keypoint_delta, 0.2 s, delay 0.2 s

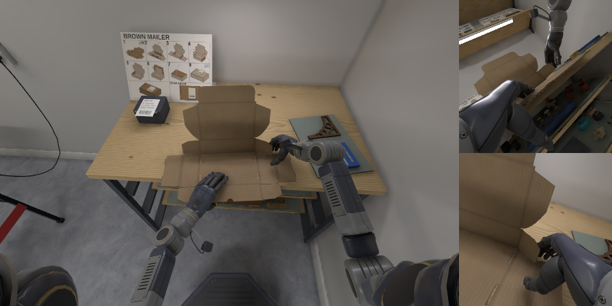R 161 587 450, -41 91 7, 0 -7 100, 53, tips 15 13 124, 21 82 125, 4 80 125, -12 82 122, -27 84 109. L -39 656 332, 39 68 62, -37 73 -57, 96, tips 15 12 123, 21 -107 124, 4 -108 125, -12 -107 122, -28 -104 102. Base. Head 0 52. Camera 1473, 0 79 62, 100 0 0

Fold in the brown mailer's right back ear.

R434492470533512504531512495t500500500i500499499r500499500 L503512501495501491494519492t500500500i500503501m501523501r500501501 B500500500
